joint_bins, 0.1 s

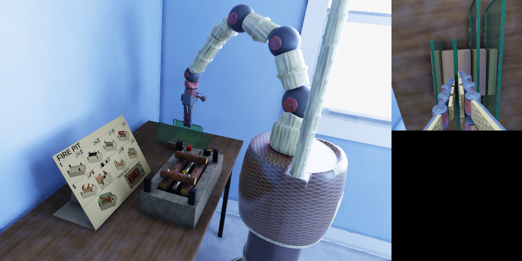R joints 23 31 34 77 0 37 -25, 609 -249 130, 1 0 -100, -3 100 0, 4. Torso joints 284. Base. Camera -61 1087 793, 38 -82 -43, -89 -45 8

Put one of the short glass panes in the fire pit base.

127 120 127 133 128 133 128 0 128 128 128 128
